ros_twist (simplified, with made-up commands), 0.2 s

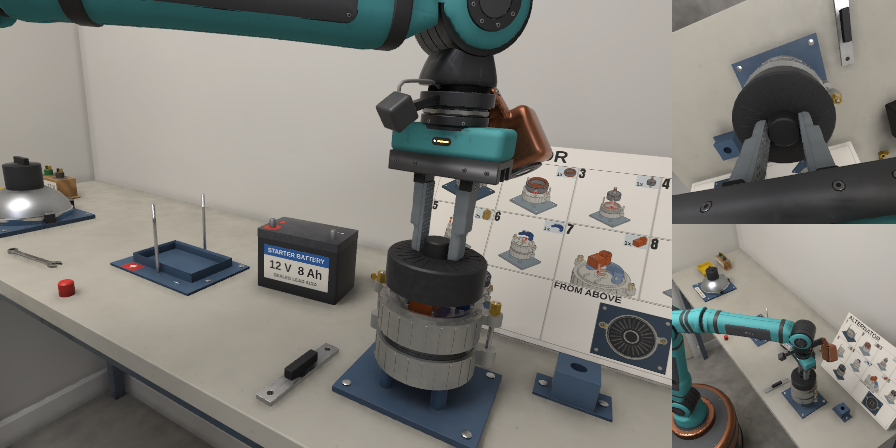R 596 -380 179, 0 0 -100, -11 99 0, 30. Base. Camera 214 -583 318, 71 65 -29, 69 -72 5

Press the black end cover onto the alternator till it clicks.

twist: {linear: {x: 0.002, y: -0.002, z: -0.050}, angular: {x: 0.01, y: -0.03, z: 0.00}}
gripper: {position: 0.021}
cmd_vel: {linear: {x: 0.000, y: 0.000}, angular: {z: 0.00}}
